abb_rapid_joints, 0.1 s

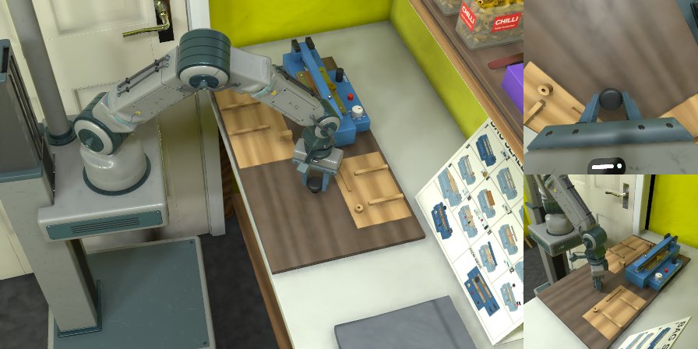R joints 36 40 32 108 -31 41 -44, 538 -99 44, 0 0 -100, -85 53 0, 40. Torso joints 468. Camera 217 -1179 1383, 11 64 -76, 98 -17 0
MoveAbsJ [36.2,39.6,31.9,108.3,-30.9,41.0,-44.4], vmax, fine, tool0;
g_MoveTo 40.0;
Set_torso [467.6];

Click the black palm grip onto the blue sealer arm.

MoveAbsJ [36.3,38.6,32.6,108.3,-30.2,42.0,-44.5], vmax, fine, tool0;
g_MoveTo 30.3;
